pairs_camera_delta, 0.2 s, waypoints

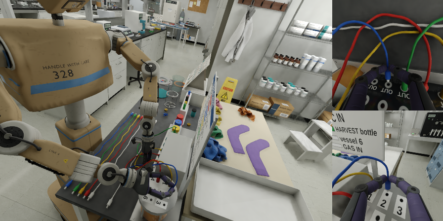R 17 287 582, 87 36 33, 7 58 -81, 2, tips 0 -8 146, 0 10 147. L -98 282 814, -5 95 31, 22 -29 93, 2, tips 0 10 146, 0 -9 146. Base. Camera 752, 16 -81 -57

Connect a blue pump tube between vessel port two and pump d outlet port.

R: position x=+0 y=+0 z=+0 grip=-2 thumb thumb_x=+0 thumb_y=+6 thumb_z=-2 index index_x=+0 index_y=-10 index_z=-4 | L: position x=+0 y=+0 z=+0 rotation rx=+0.0 ry=+0.4 rz=+0.3 grip=-2 thumb thumb_x=+0 thumb_y=-4 thumb_z=-2 index index_x=+0 index_y=+7 index_z=-2
